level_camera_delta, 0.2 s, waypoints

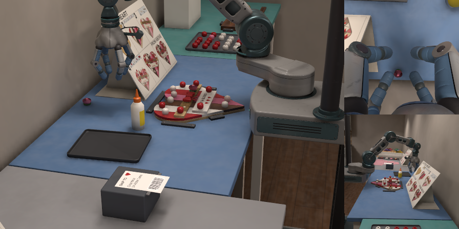R -203 649 1779, 1 100 0, -86 1 -51, 52, tips 0 -35 157, 35 0 157, 0 35 157, -36 0 157. Base. Camera 783, -1 41 91, 100 1 0

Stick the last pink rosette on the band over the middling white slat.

R442533513500500501501t500501500i500500500m500500500r500500500 B500500500
